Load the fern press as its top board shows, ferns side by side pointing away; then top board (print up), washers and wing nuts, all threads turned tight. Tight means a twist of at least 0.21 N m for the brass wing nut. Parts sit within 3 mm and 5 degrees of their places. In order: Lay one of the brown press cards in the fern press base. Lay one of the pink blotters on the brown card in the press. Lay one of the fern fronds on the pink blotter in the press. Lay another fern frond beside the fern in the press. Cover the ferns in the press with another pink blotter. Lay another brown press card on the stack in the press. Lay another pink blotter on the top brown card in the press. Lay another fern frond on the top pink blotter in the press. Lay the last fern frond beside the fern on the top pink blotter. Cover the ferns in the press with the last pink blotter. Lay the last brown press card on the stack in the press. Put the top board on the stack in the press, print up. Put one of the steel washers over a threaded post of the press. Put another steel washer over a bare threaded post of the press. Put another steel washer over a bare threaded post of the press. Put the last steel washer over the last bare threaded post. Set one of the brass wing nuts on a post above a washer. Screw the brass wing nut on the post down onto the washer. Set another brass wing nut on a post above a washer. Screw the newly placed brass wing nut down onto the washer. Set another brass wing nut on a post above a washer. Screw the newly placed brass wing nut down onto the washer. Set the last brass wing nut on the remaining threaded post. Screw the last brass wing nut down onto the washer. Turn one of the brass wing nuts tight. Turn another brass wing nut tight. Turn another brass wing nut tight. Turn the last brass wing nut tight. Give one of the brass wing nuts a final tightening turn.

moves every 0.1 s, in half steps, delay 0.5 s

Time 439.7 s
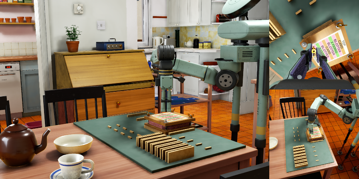C510 R534585608500600500488500599011e535540697

R502500482501434502500
hold
R500500500
hold
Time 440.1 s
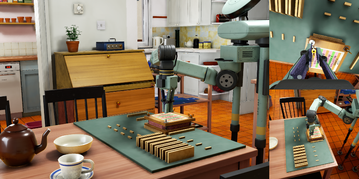C510 R535585602500600500425500566011e533541691

hold
hold
hold
hold
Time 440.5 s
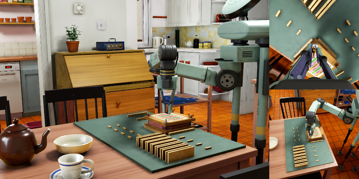C510 R535585598500600500403500525011e532544686

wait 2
R498504501
R498508501
R497510502
R497510502
R497510502
R498510504
R498510504
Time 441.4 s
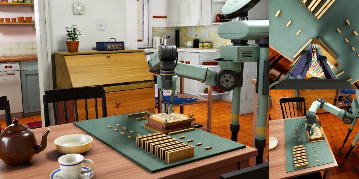C510 R535585598500600500403500525011e532544686

R497510502
R497512500
R498512501
R498510501
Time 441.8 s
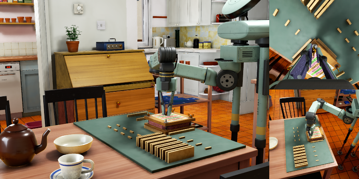C510 R534587599500600500403500525011e532545687

R498510501
R500512500
R500512500
R500510500
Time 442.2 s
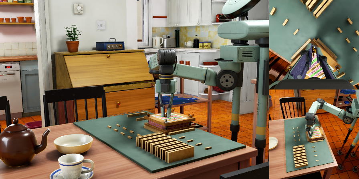C510 R534589599500600500403500525011e532547688

R500510500
hold
hold
R500502500
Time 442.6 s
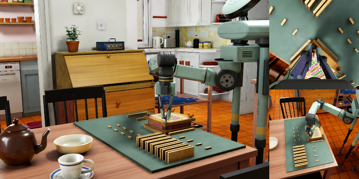C510 R534592599500600500403500525011e531548688

hold
R500502500500504500500
R500502500500544500500
R501502502499590498500
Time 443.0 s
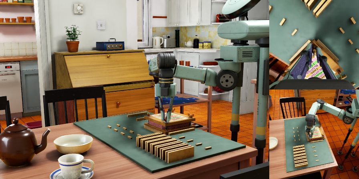C510 R534593599500600500403500525011e531549688

R501502502499618498500
R501502502500628500500
R501502502500626500500
R500502500500628500500
R500502500500628500500
R500502500500628500500
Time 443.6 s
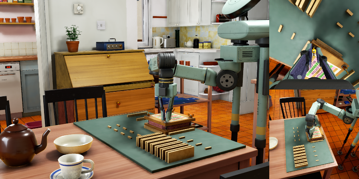C510 R534593599500600500414500552011e532547689

R500502500500628500500
R500502500500626500500
R500502500500626500500e506484501
R500502500498626501500e501496502
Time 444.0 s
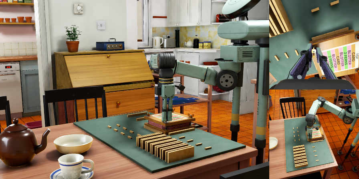C510 R534593600500600500486500599011e533541690

R500502500498628501500e500500500
R500502500500626500500e498504501
R500502500500626500500
R500502500500626500500e500500500
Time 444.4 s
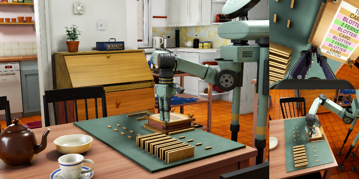C510 R534593600500600500569500573011e535534690

R500502500500624500500e500502503
R500502500500628500500e497508500
R500502500500626500500e498504501
R500502500500628500500e501498502
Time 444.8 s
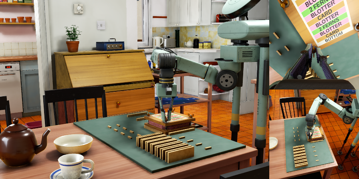C510 R534593599500600500600500493011e535533690

R500502500500626500500e498506501
R500502500500628500500
R500502500500628500500e498502501
R500502500498626501500e498504501
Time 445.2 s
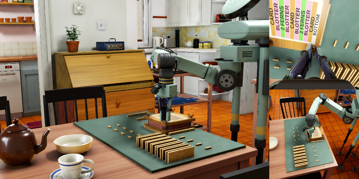C510 R534593599500600500557500418011e536533690

R500502500500626500500
R500502500500622500500
R500502500500582500500
hold
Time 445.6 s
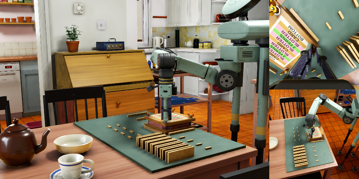C510 R534593599500600500472500404011e536533689

R500502500500506500500
hold
R500502500500500500511
hold
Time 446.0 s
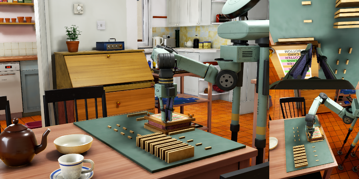C510 R534593599500600500408500461011e537530689

hold
hold
R500500500500494500515
R500500500500456500500
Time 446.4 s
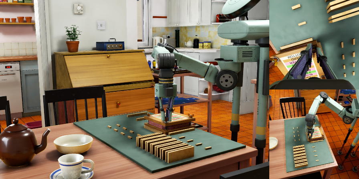C510 R534593599500600500403500475011e537528689

R500500500500412500500e487534502
R502500499500386500500
R502500499500382500500
R502498499500380500500
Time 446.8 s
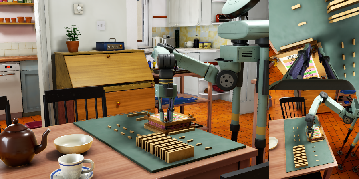C510 R534594599500600500403500475023e537528689

R500500500500378500500
R500500500500378500500e489538498
R500500500500380500500
R500500500500380500500
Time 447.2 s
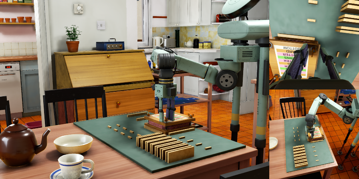C510 R534594599500600500427500431038e535534690

R500500500501376502500
R501500502501380502500
R501500502500378500500e498512497
R500500500500380500500e501498502
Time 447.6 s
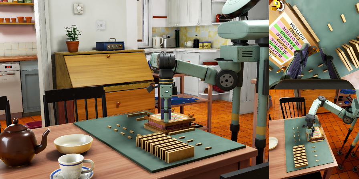C510 R534593599500600500504500400038e533540689

R500500500500380500500
R501498502500378500500
R498500501500380500500e502492503
R498500501500378500500
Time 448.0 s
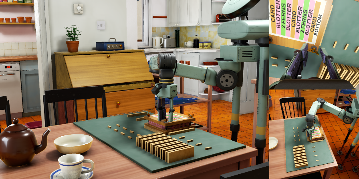C510 R534593599500600500578500437038e532546689

R498498501501378502500
R500500500500378500500e500500500
R500500500500380500500e502490503
R500498500500380500500
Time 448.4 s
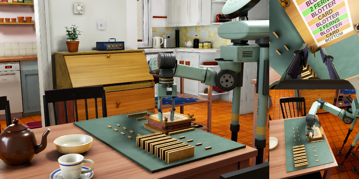C510 R534593599500600500599500516038e532547689

R498500501501378502500e498510497
R498502501501378502500e502490503
R500500500500378500500
R500498500500380500500
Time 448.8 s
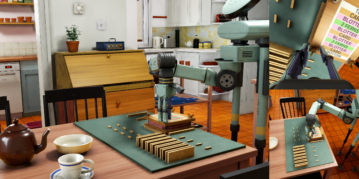C510 R534593599500600500552500585038e532547689

R499500498500382500500
R500500500501380502500
R499498498501384502500
R500500500500422500500
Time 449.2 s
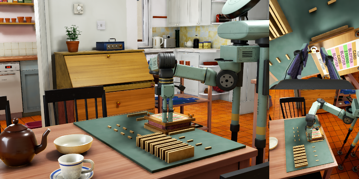C510 R534593600500600500471500596038e532546689

R500500500500466500500
hold
hold
R500500500500502500483
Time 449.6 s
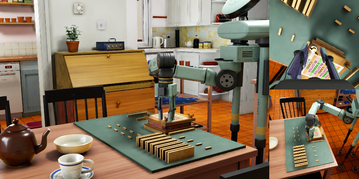C510 R534593600500600500409500541038e531550688

hold
hold
hold
hold
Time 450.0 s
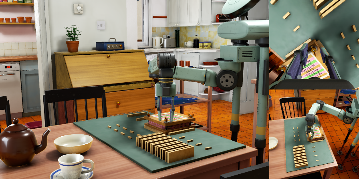C510 R534593600500600500400500507038e531552688

hold
R502500499500504500479
R502500499500542500500
R500500500500586500500
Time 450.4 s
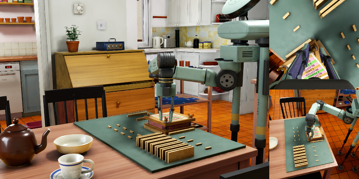C510 R534593600500600500400500508026e531551688

R500500500500614500500
R500500500499620498500
R501500502499624498500
R502500499499622498500
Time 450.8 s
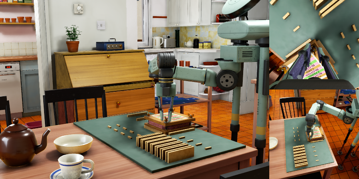C510 R534593600500600500400500509021e531551688

R502500499500622500500
R502500499500620500500
R502500499499622498500
R502500499499624498500
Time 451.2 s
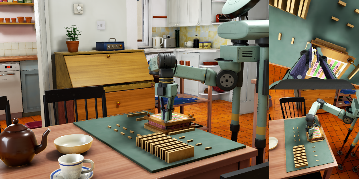C510 R534593599500600500429500571012e532547689

R502500499498620501500
R500500497498620501500
R500500497500620500500e508474501
R500500497500622500500e502494499
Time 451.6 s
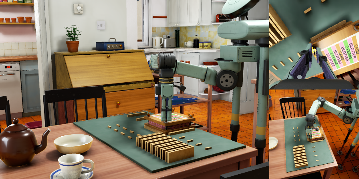C510 R534593599500600500506500600011e533541689

R499500498498624501500
R499500498498622501500e498504501
R499500498498620501500e498504501
R499500498500622500500
